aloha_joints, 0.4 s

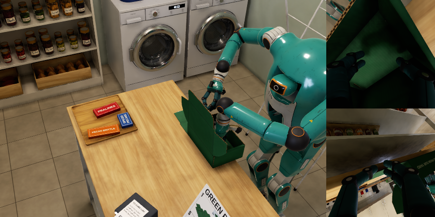R joints -7 68 -13 134 47 -34 -54, 366 -240 857, 62 49 -62, -33 87 36, 12, tips 0 -15 145, 12 14 147, -12 14 147. L joints 82 35 -67 88 80 -91 -67, 476 49 894, -1 0 -100, 71 71 0, 71, tips 0 45 145, 12 -44 147, -12 -44 147. Torso joints 479. Base. Camera 1157 926 2044, -32 -69 -65, -91 41 0
[1.436, 0.604, -1.166, 1.534, 1.389, -1.595, -1.161, 0.57, 0.000, 0.045, 0.145, 0.012, -0.044, 0.147, -0.012, -0.044, 0.147, -0.114, 1.180, -0.236, 2.342, 0.821, -0.586, -0.937, 0.10, 0.000, -0.015, 0.145, 0.012, 0.014, 0.147, -0.012, 0.014, 0.147, 0.479, 0.000, 0.000, 0.000]

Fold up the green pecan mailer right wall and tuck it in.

[1.406, 0.592, -1.184, 1.523, 1.356, -1.563, -1.164, 0.57, 0.000, 0.045, 0.145, 0.012, -0.044, 0.147, -0.012, -0.044, 0.147, -0.311, 0.625, -0.279, 2.338, 0.070, -0.535, -1.034, 0.10, 0.000, -0.015, 0.145, 0.012, 0.014, 0.147, -0.012, 0.014, 0.147, 0.478, 0.000, 0.000, 0.000]
